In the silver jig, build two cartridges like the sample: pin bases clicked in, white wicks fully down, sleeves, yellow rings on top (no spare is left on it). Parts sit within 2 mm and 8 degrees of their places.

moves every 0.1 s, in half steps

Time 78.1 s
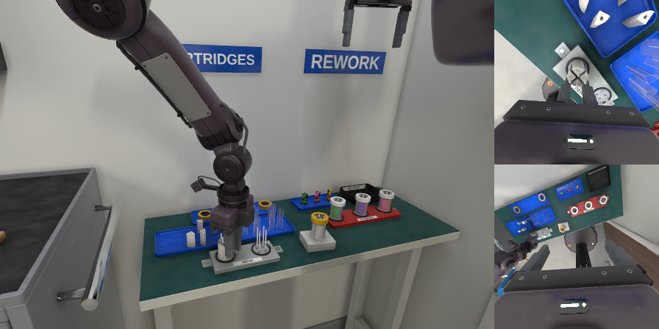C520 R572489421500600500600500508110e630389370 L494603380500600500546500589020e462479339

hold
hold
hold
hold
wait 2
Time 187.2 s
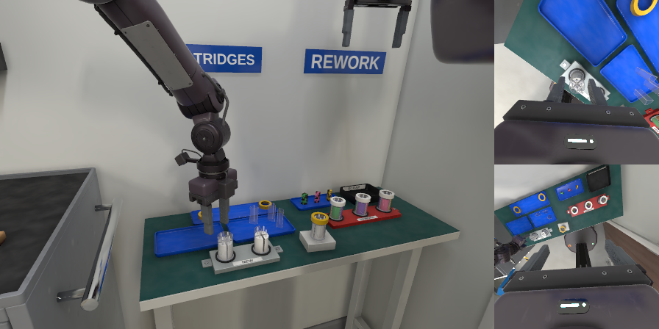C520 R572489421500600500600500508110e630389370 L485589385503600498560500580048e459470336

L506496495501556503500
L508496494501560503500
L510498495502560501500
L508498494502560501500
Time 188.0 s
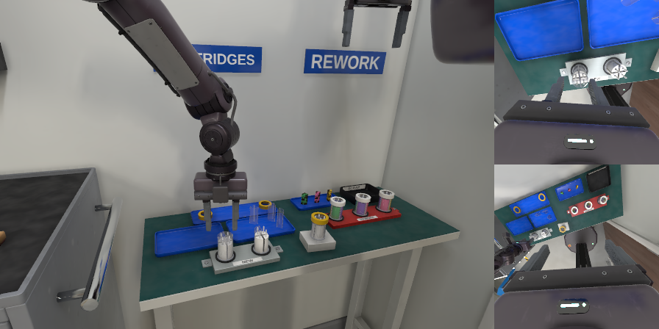C520 R572489422500600500600500508110e630389370 L488589384500600499600500501048e458469336

L510498495500560500500
L508500494500560500500
L508500496502556501500
L506504495502538501500
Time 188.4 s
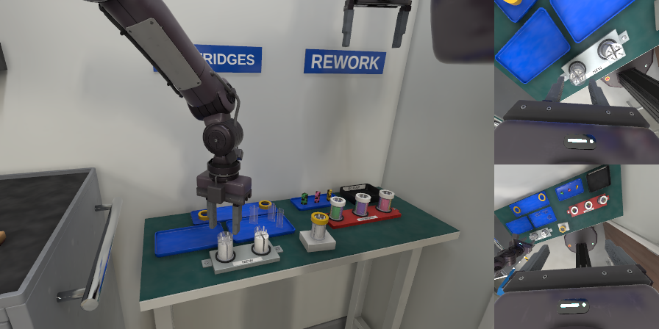C520 R572489422500600500600500508110e630389370 L489589383500600500591500459048e458469336

L505508497500518500500
L505506497500506500500
hold
hold
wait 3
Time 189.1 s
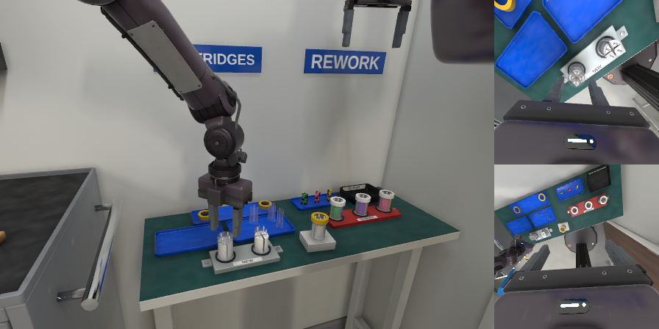C520 R572489421500600500600500508110e630389370 L490590383500600500589500455048e459470337

L501498498
hold
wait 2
L503512499e502502513
L503528499
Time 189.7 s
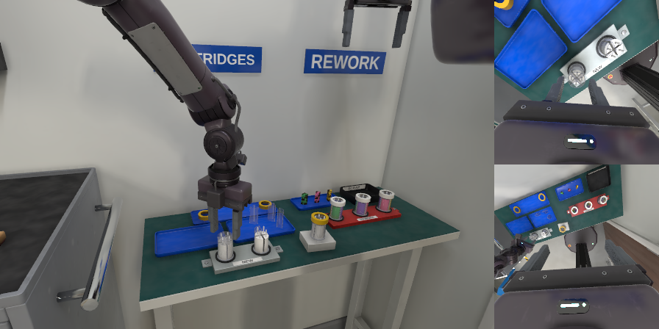C520 R572489421500600500600500508110e630389370 L490592383500600500589500455048e459470338

L502534501
L501538498
L503538499
L503534497
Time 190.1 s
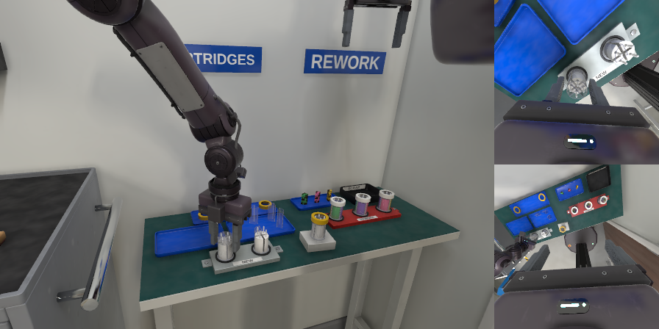C520 R572489422500600500600500508110e630389370 L490601383500600500589500455048e461475341

L503526497
L503516499
L503506499
hold
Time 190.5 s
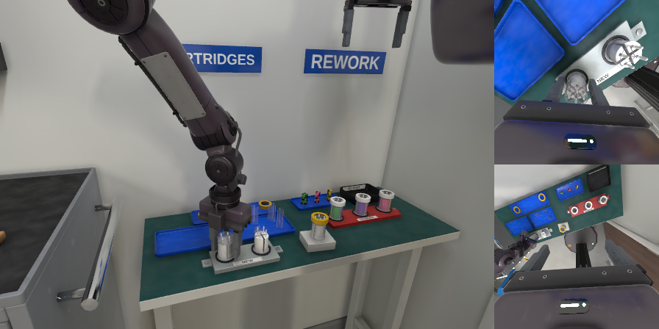C520 R572489422500600500600500508110e630389370 L490605383500600500589500455048e462477343

hold
L501498498500500500497
L501498498500500500496
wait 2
L503498499500500500497
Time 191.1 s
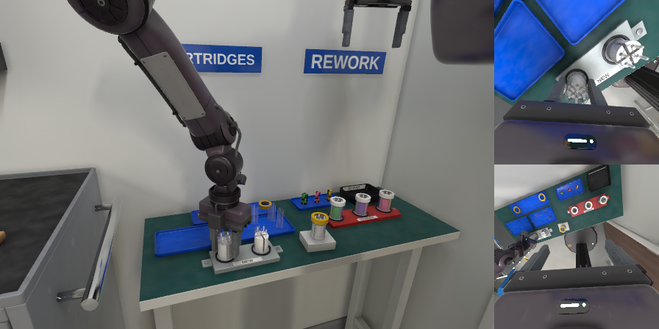C520 R572489422500600500600500508110e630389370 L490605383500600500589500455044e462477343

hold
L503498499502500501497
hold
L501498496500500500497
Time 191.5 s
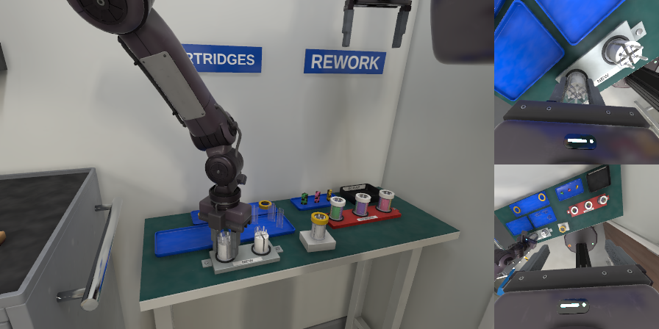C520 R572489422500600500600500508110e630389370 L490604383500600500589500455038e462477343

hold
hold
L501498498500500500513
hold
hold
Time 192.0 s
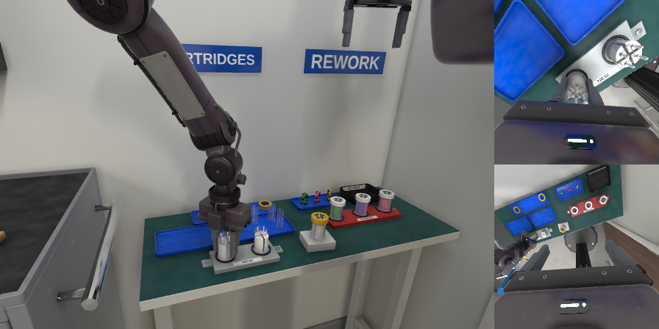C520 R572489422500600500600500508110e630389370 L490604383500600500589500455035e462477343

hold
hold
hold
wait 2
L503484499
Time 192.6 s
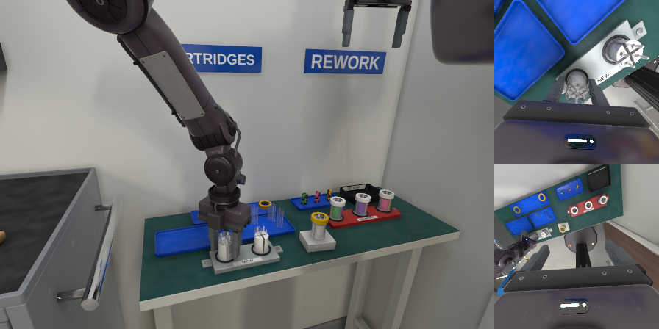C520 R572489422500600500600500508110e630389370 L490604383500600500589500455048e462477343

L503470499
L503460499
L503456499
L503456499
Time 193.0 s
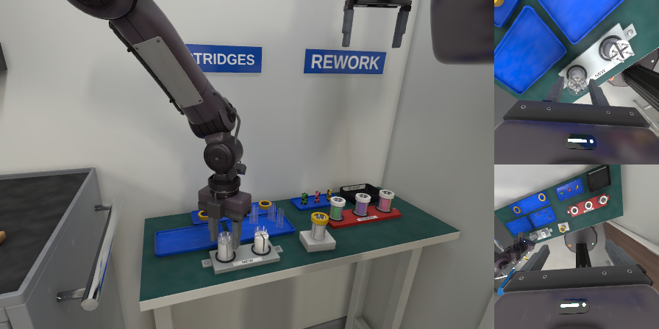C520 R572489421500600500600500508110e630389370 L490597383500600500589500455048e460473340

L503462499
L501472498
L501482498
hold
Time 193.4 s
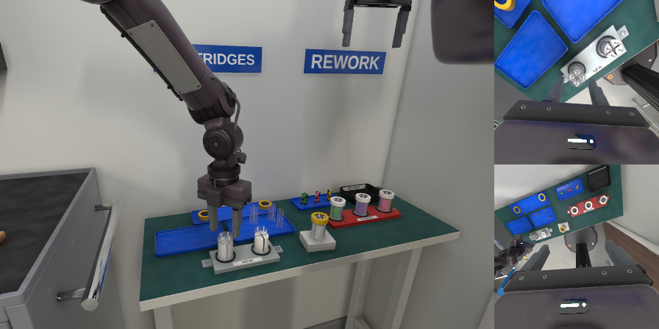C520 R572489421500600500600500508110e630389370 L490590383500600500589500455048e459469337

L503496499
hold
hold
hold
L509484511500496500497
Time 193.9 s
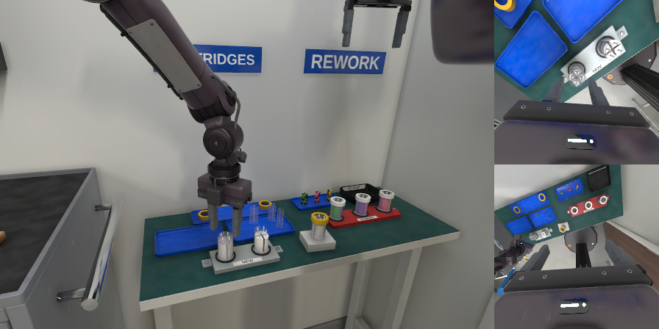C520 R572489421500600500600500508110e630389370 L490590383500600500589500455048e459469337

L516472530500490500496
L528480557500482500500
L541492582500476500500
L546498594499472502497
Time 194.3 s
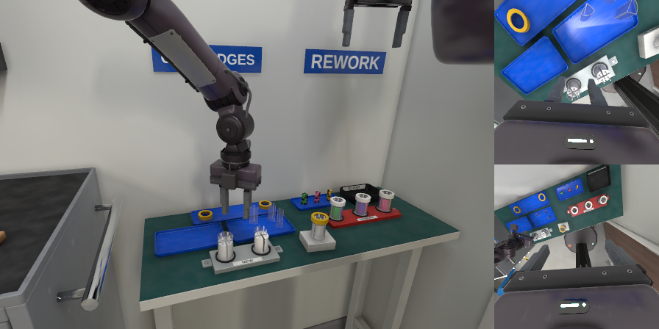C520 R572489421500600500600500508110e630389370 L496586398500600500595500469041e461473345

L546498594499470502500
L545498590500472500497e545526577
L542502580500474500500
L531516560502480501497
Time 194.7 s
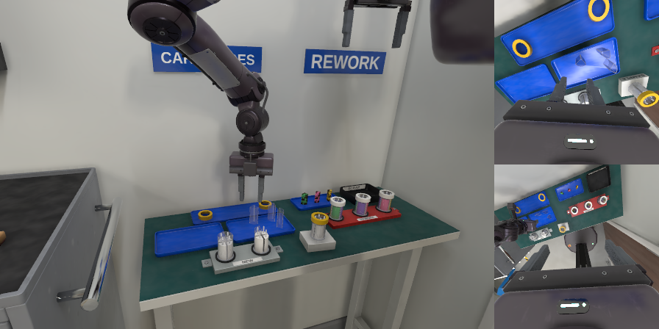C520 R572489422500600500600500508110e630389370 L506587418500600500600500490035e471479362

L520532538502488501500
L509532518502494501497
L505522504
L501510498
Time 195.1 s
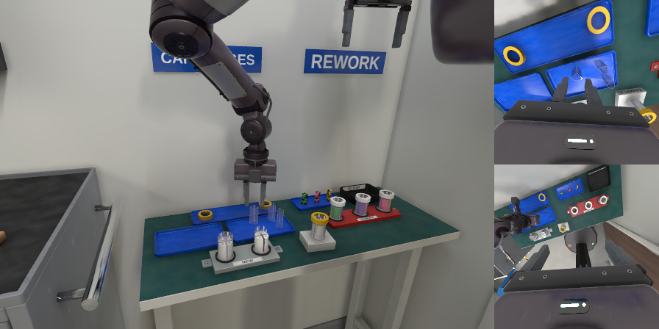C520 R572489422500600500600500508110e630389369 L507594421500600500600500494032e476484366

hold
hold
hold
hold
L503506497
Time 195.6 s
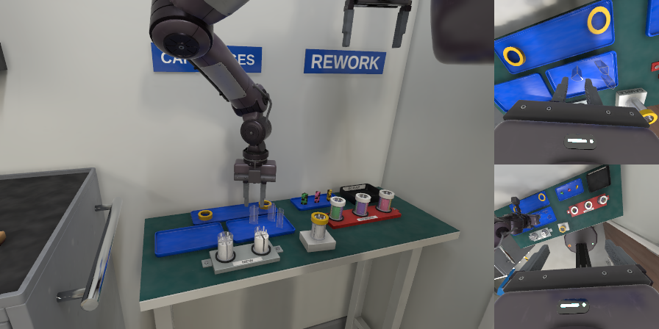C520 R572489422500600500600500508110e630389370 L507594421500600501600500494032e476484366

L503512497
L501512496
L501508496
hold
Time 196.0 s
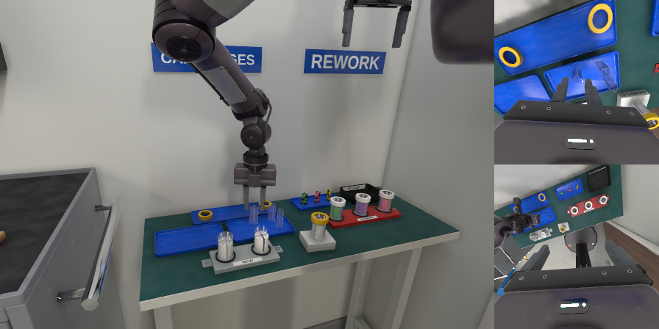C520 R572489422500600500600500508110e630389370 L507597421500600500600500494032e477485367

hold
L501498498500500500497
hold
hold
hold
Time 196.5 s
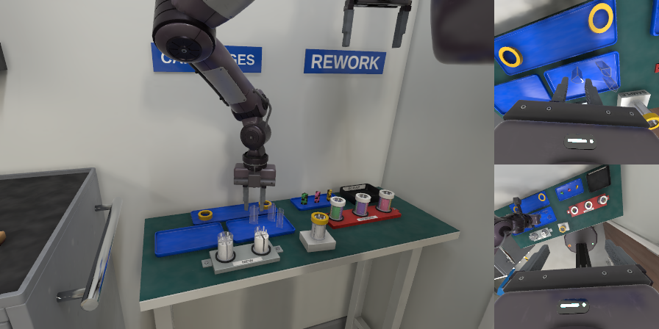C520 R572489422500600500600500508110e630389370 L507597421500600500600500494032e477485367

hold
L503498499500500500497
hold
L503498499500500500497
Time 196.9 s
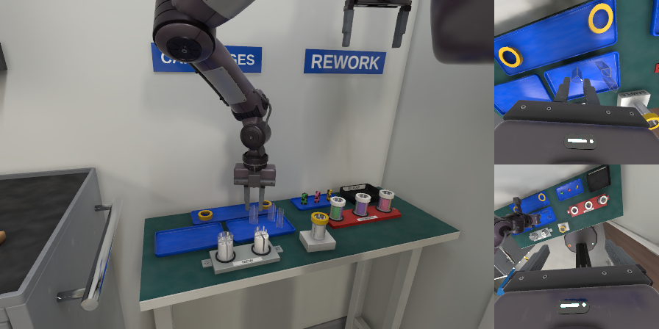C520 R572489422500600500600500508110e630389370 L507597421500600500600500494026e477485367

hold
hold
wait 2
L503478497
L503458497
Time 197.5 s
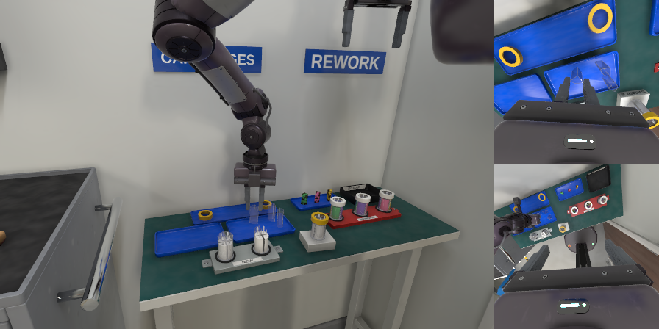C520 R572489422500600500600500508110e630389370 L507595421501600500600500494025e477484366

L502438492
L504424487
L507430479499494502500
L511448472501486503500
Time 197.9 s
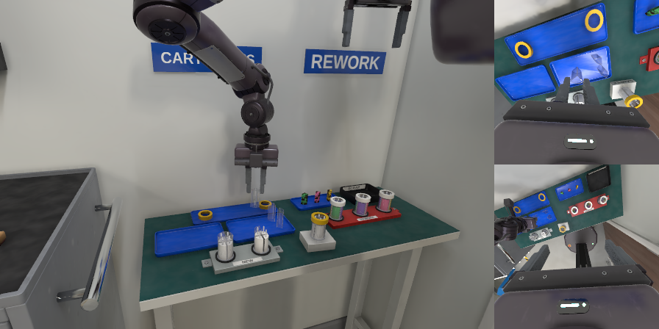C520 R572489421500600500600500508110e630389370 L508581419500600500600500496025e471478363

L513464464503468505500
L514476461505450506500
L516484455504440508500
L517490447504440508500
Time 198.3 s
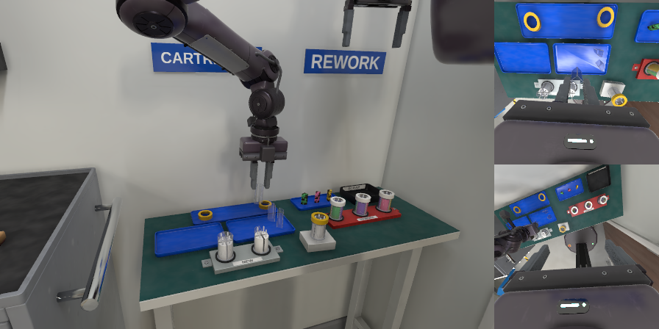C520 R572489421500600500600500508110e630389370 L511575410495600503595504530025e468477358

L520494443503440509500
L519498439501440509500e504508501
L522500438501440509500e505502510
L521500440501440511500e508494521
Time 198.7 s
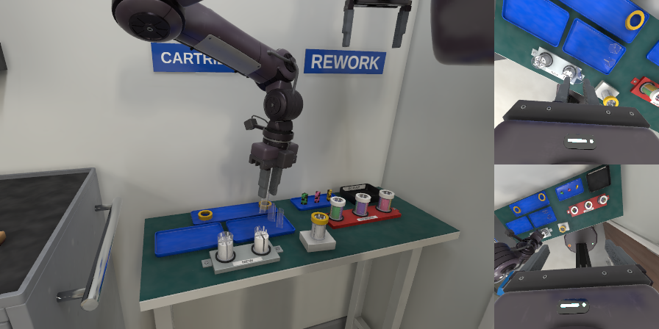C520 R572489421500600500600500508110e630389369 L515574397487599501572509569025e468478357

L519508447500446508500e512490529
L514516456498458506500e513490527
L508518473499476504500
L504518489
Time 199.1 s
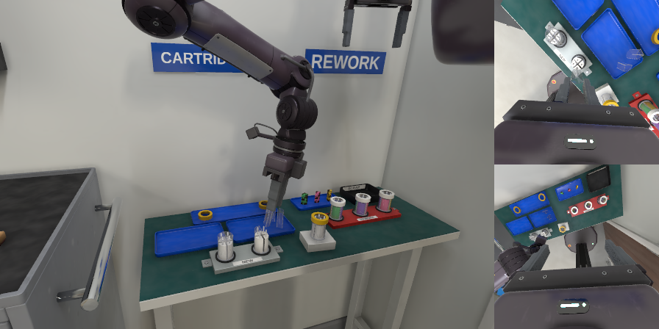C520 R572489422500600500600500508110e630389370 L517577388483598496547512588025e470477362

hold
hold
L503498499
hold
hold
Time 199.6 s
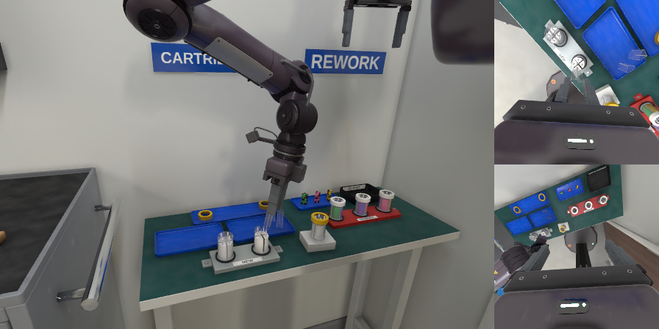C520 R572489421500600500600500508110e630389370 L517579388483598496546512588025e470478362

L503500499
L503506499
L503508499500498500500
L502508501
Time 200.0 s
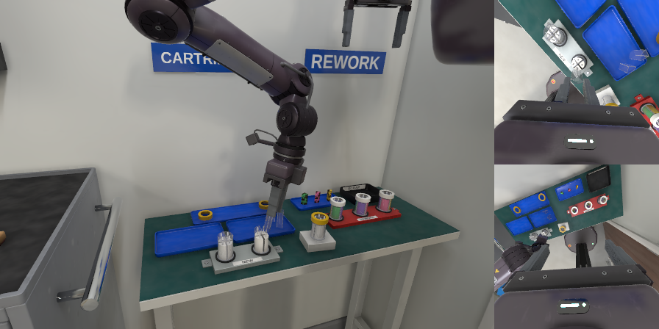C520 R572489422500600500600500508110e630389370 L517581388483598495546512588025e471478362

L502508501
L500508500
L501508498
L503508499
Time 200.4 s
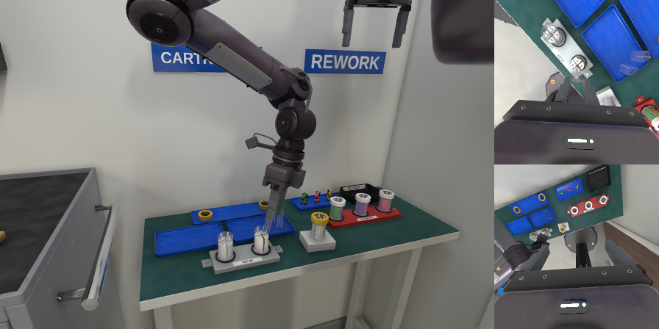C520 R572489422500600500600500508110e630389370 L517583388483598495546512588025e471479362

L503508499
L503508499
L503506499
hold
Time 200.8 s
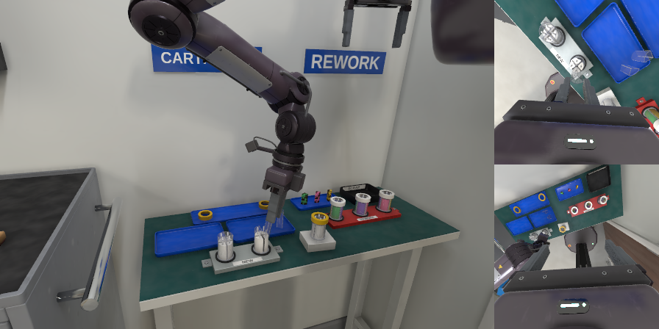C520 R572489422500600500600500508110e630389370 L517585389483598495546512588025e472480362

L501500496
L499498496
L499498496
L501500496500498500500
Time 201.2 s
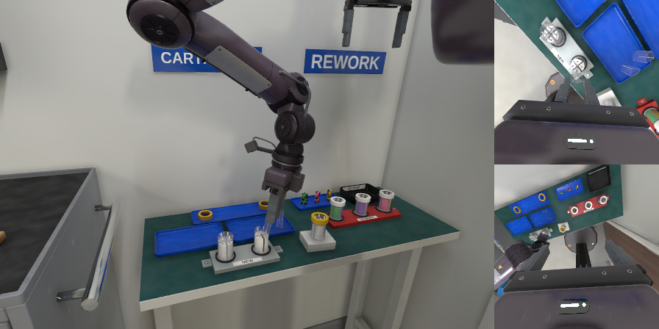C520 R572489421500600500600500508110e630389370 L517585388483598495546512588025e471480362

L501502496501498498500
L499504497502498492500
L497504497504500489500
L497504497503500490500
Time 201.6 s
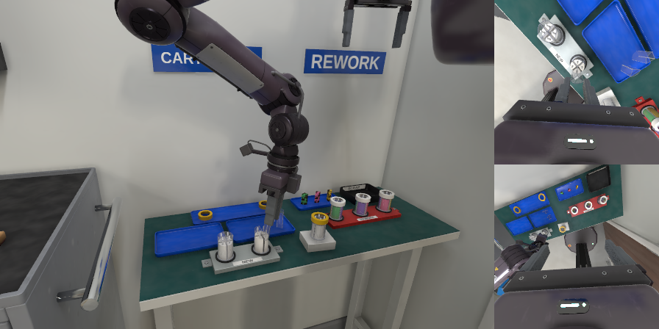C520 R572489422500600500600500508110e630389370 L516586388489599497545508589025e469479358

L499502497502500492500
L501502498502500492500
L500504500502500492500
L498504499502500492500
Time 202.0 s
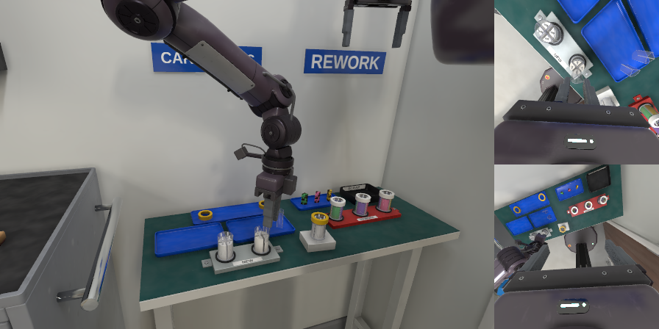C520 R572489422500600500600500508110e630389370 L516587388495600498546504589025e467478355

L499504497504500493500
L499504496504500493500
L499504496
L501508498
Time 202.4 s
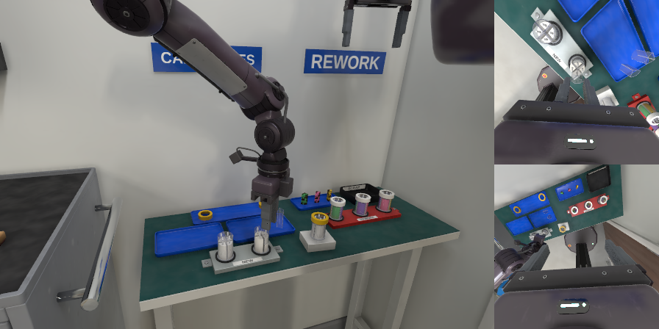C520 R572489421500600500600500508110e630389370 L515588388499600501546500589025e465477351

L503510499
L503510499501500503500
L503508499
L503508497503500503500
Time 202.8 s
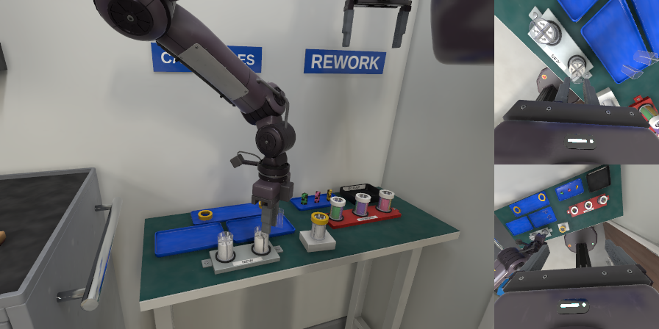C520 R572489422500600500600500508110e630389370 L515591388498600501546500589025e465478352

L503510497
L503510497
L501508498499500502500
L501508498
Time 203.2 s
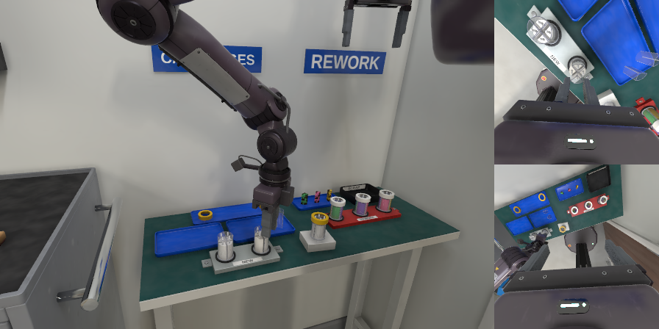C520 R572489421500600500600500508110e630389370 L515593388497600502546500589025e466479353

L503506499
L503504499
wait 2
L503498499500500500507
hold
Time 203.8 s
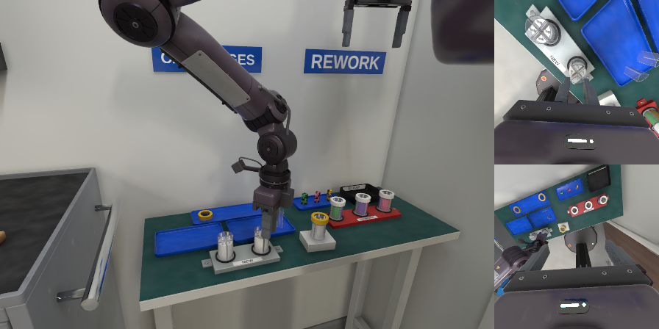C520 R572489421500600500600500508110e630389370 L515594388496600502546500589025e467480353

hold
hold
hold
hold
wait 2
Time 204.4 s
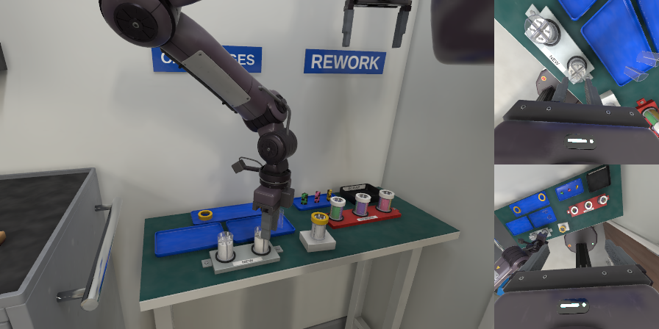C520 R572489421500600500600500508110e630389370 L515594388497600502546500589032e467480353

L506476495
L513456500500496500497
L521460526500476500500
L529476555501456498500e524508543
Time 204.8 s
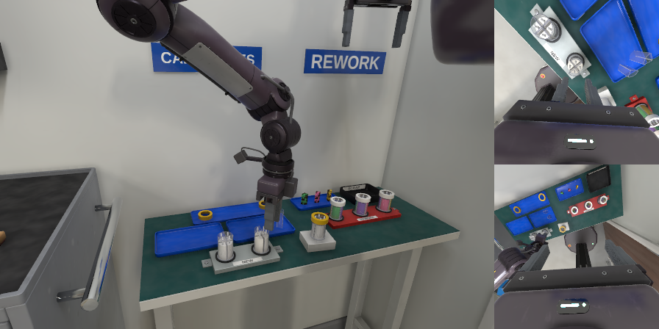C520 R572489421500600500600500508110e630389370 L518588390497600502539500592032e467479354

L534488580499444497500
L535496590499438497500
L533500588499436497500
L531502581501438498500
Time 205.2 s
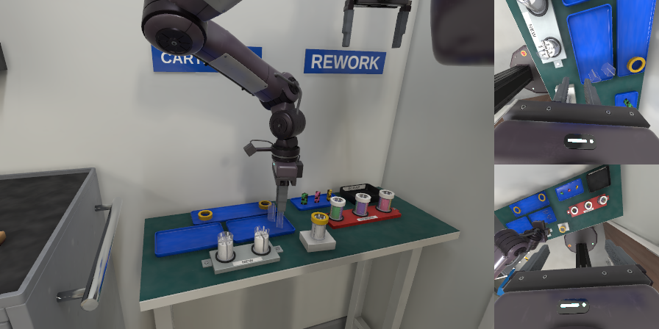C520 R572489422500600500600500508110e630389369 L524587409499600499494501600029e476483366

L525516562503452499500
L517530541503470499500
L509532519501486498500
L503522505
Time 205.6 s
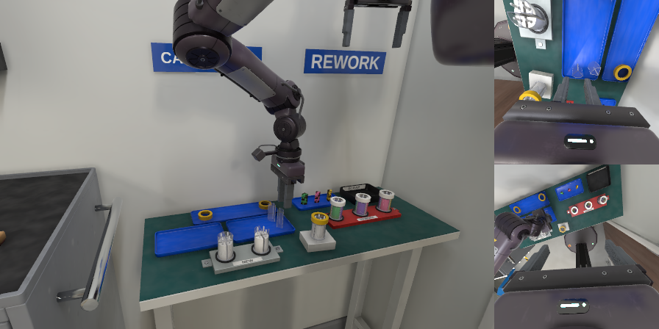C520 R572489421500600500600500508110e630389369 L528592420500600499468501595029e483488371

L503512499502500501500
hold
hold
hold
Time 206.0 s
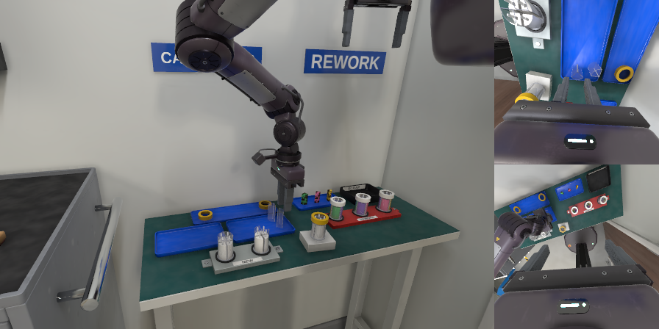C520 R572489421500600500600500508110e630389369 L528594420500600500468500595029e484489371

hold
L501504498
L501512498
L501512496
L501508498
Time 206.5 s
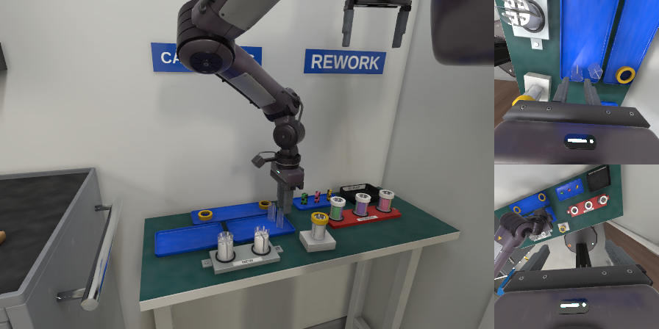C520 R572489422500600500600500508110e630389369 L528596420500600500468500595029e484490371

hold
L503500497
L503498497500500500497
hold
hold
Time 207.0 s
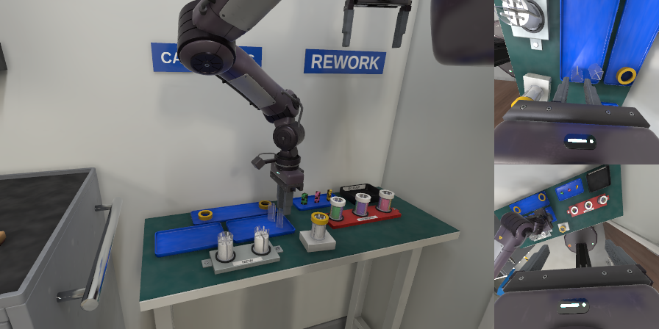C520 R572489421500600500600500508110e630389369 L528597420500600500468500595029e485490371

hold
L503498499500500500497
hold
hold
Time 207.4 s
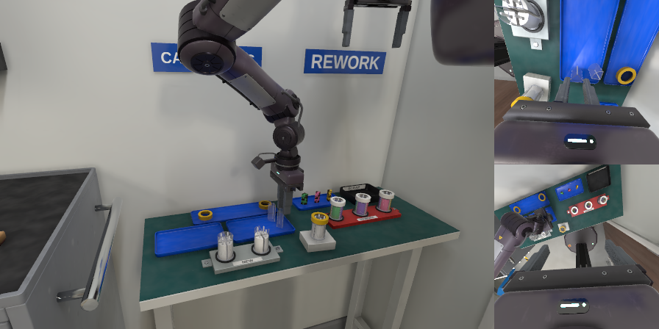C520 R572489422500600500600500508110e630389369 L528597420500600500468500595025e485490372

hold
L501478498
L501454496
L501428498e482468503
